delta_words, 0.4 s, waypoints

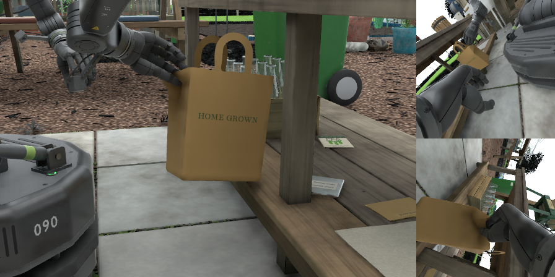R -65 151 945, 85 50 15, -18 0 98, 0, tips 20 43 124, 16 55 127, 5 43 123, -12 47 122, -28 49 109. L -363 220 1256, 21 94 -26, -58 34 74, 44, tips 15 -17 124, 21 -76 125, 4 -76 125, -12 -77 122, -28 -78 109. Camera 550, 0 28 96, 100 1 0

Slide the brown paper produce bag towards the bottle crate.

Rt498519491i503481493m500498499r500501500l500501500 L right 0 open 1t500501500i500500500m500500500r500500500
